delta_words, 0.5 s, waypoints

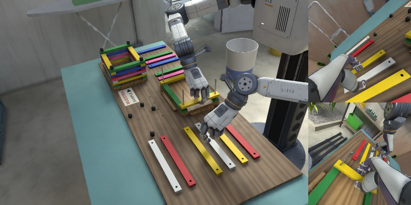R 123 688 857, -2 100 0, 41 0 -91, 19, tips 15 30 124, 24 64 125, 6 63 125, -10 43 56, -22 42 51. L 143 691 646, 0 100 0, 93 0 37, 36, tips 15 -21 124, 24 -72 125, 6 -72 125, -10 -40 66, -21 -39 59. Base. Camera 756, -6 63 78, 99 10 0

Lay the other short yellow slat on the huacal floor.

R left 1 down 9 away 1 tipaway 0 open 11t500493500i500507500m500507500r500499502l500499502 L right 0t500500500i500500501m500500500r500500500l500500500 B500500500
